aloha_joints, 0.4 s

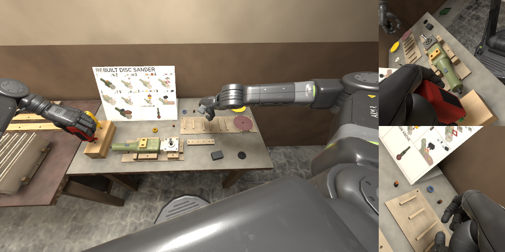R joints 85 62 -102 123 44 -58 66, 438 -221 152, 0 0 -100, 98 17 0, 7, tips 17 31 106, 18 63 108, 6 43 74, -10 40 66, -22 39 59. L joints 64 43 -50 59 100 -103 -96, 494 318 169, 0 0 -100, 35 94 0, 62, tips 15 -8 124, 21 -85 125, 4 -86 125, -12 -86 122, -28 -88 109. Torso joints 357. Base. Head -17 53. Camera 66 -22 640, 56 -18 -81, -30 -95 0
[1.112, 0.749, -0.878, 1.036, 1.743, -1.795, -1.674, 0.65, 0.015, -0.008, 0.124, 0.021, -0.085, 0.125, 0.004, -0.086, 0.125, -0.012, -0.086, 0.122, -0.028, -0.088, 0.109, 1.483, 1.087, -1.781, 2.141, 0.773, -1.004, 1.147, 0.07, 0.017, 0.031, 0.106, 0.018, 0.063, 0.108, 0.006, 0.043, 0.074, -0.010, 0.040, 0.066, -0.022, 0.039, 0.059, 0.357, 0.000, 0.000, 0.000, -0.304, 0.933]

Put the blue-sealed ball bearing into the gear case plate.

[1.249, 0.773, -0.892, 1.074, 1.812, -1.890, -1.566, 0.65, 0.016, -0.008, 0.124, 0.021, -0.086, 0.125, 0.004, -0.086, 0.125, -0.012, -0.086, 0.122, -0.028, -0.087, 0.109, 1.483, 1.087, -1.781, 2.142, 0.773, -1.004, 1.147, 0.07, 0.017, 0.031, 0.107, 0.018, 0.062, 0.108, 0.006, 0.043, 0.074, -0.010, 0.040, 0.066, -0.021, 0.039, 0.059, 0.357, 0.000, 0.000, 0.000, -0.303, 0.933]
